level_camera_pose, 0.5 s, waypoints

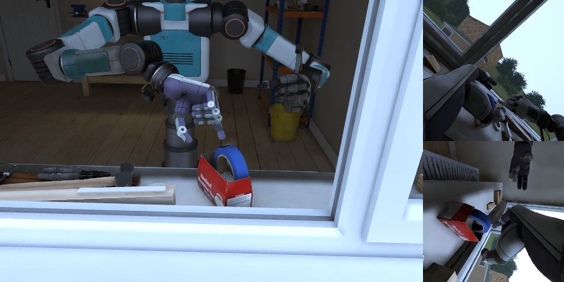R -8 278 637, 21 66 -72, 97 -3 26, 32, tips 15 12 122, 15 83 123, 6 36 86, -9 31 78, -18 32 70. L 144 217 767, -90 0 -44, -44 0 90, 55, tips 15 -13 122, 24 -83 123, 6 -82 123, -9 -31 78, -19 -32 70. Camera 419, 1 41 91, 100 -2 0
R498569409521566428597497526032t500500500i500500500m500500500r500500500l500500500 L536554442410500456456500590055t500500500i500500500m500500500r500500500l500500500

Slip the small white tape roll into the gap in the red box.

R479573409496556417600498494043t500493500i500507499l500500501 Lm500501500r500500499l501500500
